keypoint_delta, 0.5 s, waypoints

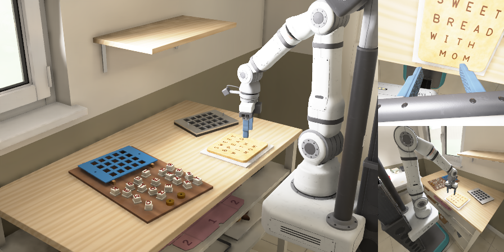R 216 719 1608, 1 100 1, 31 -1 95, 63. Base. Camera 834, 0 40 92, 100 0 0

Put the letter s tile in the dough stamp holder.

R340543376537500531464502468 B500500500
